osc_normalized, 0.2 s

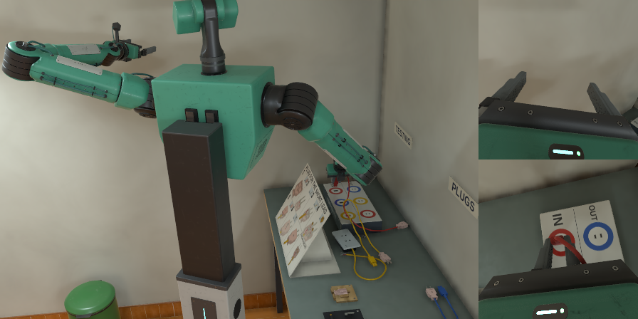R 731 -230 121, 51 25 -82, 42 -91 -2, 21. L 422 501 795, 100 -3 -7, -5 -97 -22, 110. Base. Camera -1217 -631 1165, 83 37 -42, 38 -92 -7

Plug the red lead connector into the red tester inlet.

[0.005, 0.002, -0.073, -0.015, -0.001, 0.015, 1.00, -0.002, 0.000, 0.001, 0.000, 0.000, 0.000, -1.00, 0.000, 0.000, 0.000]
